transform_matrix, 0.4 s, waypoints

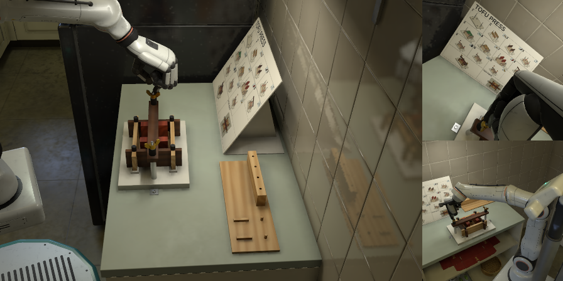R 592 35 158, 0 0 -100, 94 -34 0, 0, tips 29 63 114, 26 58 173, 9 62 106, -14 57 94, -32 55 85. Base. Camera 204 -1141 950, 34 70 -62, 91 -41 3
matrix: 0.342 0.940 -0.003 0.592 0.940 -0.342 0.005 0.035 0.003 -0.004 -1.000 0.158; gripper: 0.000; thumb: 0.029 0.063 0.114; index: 0.026 0.058 0.173; middle: 0.009 0.062 0.106; ring: -0.014 0.057 0.094; little: -0.032 0.055 0.085
base: 0.000 0.000 0.000

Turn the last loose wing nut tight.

matrix: 0.343 0.939 -0.002 0.560 0.939 -0.343 -0.002 0.021 -0.002 -0.001 -1.000 0.156; thumb: 0.029 0.063 0.113; index: 0.024 0.066 0.176; little: -0.032 0.055 0.084
base: 0.000 0.000 -0.001
